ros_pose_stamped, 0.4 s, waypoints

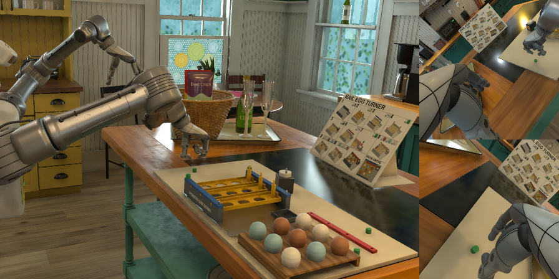R 706 46 65, -1 -1 -100, 100 0 -1, 14, tips 16 29 123, 18 72 124, 7 47 80, -11 44 71. L 543 361 295, 0 0 -100, -94 34 0, 104, tips 9 10 133, 25 -112 135, 6 -113 135, -11 -113 131. Base. Camera 56 -1334 561, 44 86 -27, 89 -44 4
right_pose: {position: {x: 0.7057, y: 0.0460, z: 0.0649}, orientation: {x: -0.707, y: -0.707, z: 0.008, w: 0.001}}
right_gripper: {position: 0.0139}
right_thumb: {thumb_x: 0.0162, thumb_y: 0.0293, thumb_z: 0.1225}
right_index: {index_x: 0.0179, index_y: 0.0721, index_z: 0.1241}
right_middle: {middle_x: 0.0068, middle_y: 0.0468, middle_z: 0.0801}
right_ring: {ring_x: -0.0107, ring_y: 0.0438, ring_z: 0.0712}
left_pose: {position: {x: 0.5433, y: 0.3612, z: 0.2952}, orientation: {x: 0.576, y: -0.818, z: 0.001, w: 0.001}}
left_gripper: {position: 0.1037}
left_thumb: {thumb_x: 0.0088, thumb_y: 0.0100, thumb_z: 0.1331}
left_index: {index_x: 0.0249, index_y: -0.1124, index_z: 0.1349}
left_middle: {middle_x: 0.0065, middle_y: -0.1126, middle_z: 0.1353}
left_ring: {ring_x: -0.0113, ring_y: -0.1132, ring_z: 0.1313}
base: {forward: 0.0000, left: 0.0000, turn_left: 0.000}

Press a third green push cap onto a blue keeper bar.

right_pose: {position: {x: 0.7086, y: 0.0502, z: 0.0632}, orientation: {x: -0.707, y: -0.707, z: 0.003, w: 0.001}}
right_gripper: {position: 0.0141}
right_thumb: {thumb_x: 0.0164, thumb_y: 0.0295, thumb_z: 0.1219}
right_index: {index_x: 0.0179, index_y: 0.0719, index_z: 0.1241}
right_middle: {middle_x: 0.0068, middle_y: 0.0467, middle_z: 0.0801}
right_ring: {ring_x: -0.0107, ring_y: 0.0441, ring_z: 0.0705}
left_pose: {position: {x: 0.5426, y: 0.3598, z: 0.2959}, orientation: {x: 0.577, y: -0.817, z: 0.000, w: -0.002}}
base: {forward: -0.0006, left: 0.0002, turn_left: 0.000}
